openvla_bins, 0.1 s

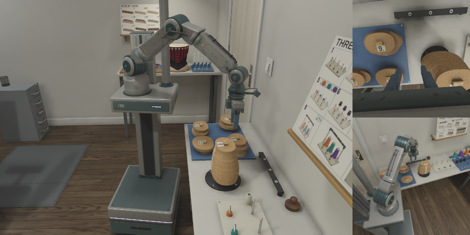R 267 25 1189, 1 91 42, 1 42 -91, 44. Base. Camera 740, -2 -91 -42

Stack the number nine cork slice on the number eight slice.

134 129 145 128 128 128 101 128 128 128
